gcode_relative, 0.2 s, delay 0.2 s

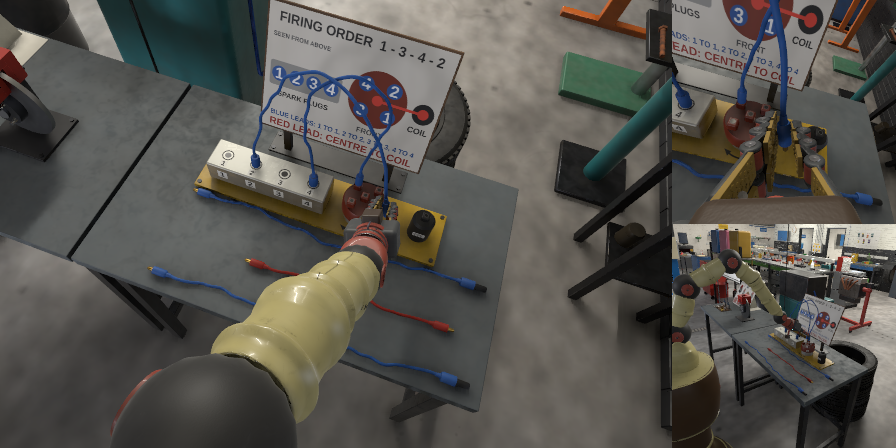R 804 -47 208, 80 2 -60, 23 -93 27, 15. Base. Camera 323 -82 993, 46 13 -88, 39 -92 7

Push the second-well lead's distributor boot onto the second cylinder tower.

G91 G1 X26.9 Y10.9 Z-13.2 A5.3 B-5.3 C-2.2 S0.0
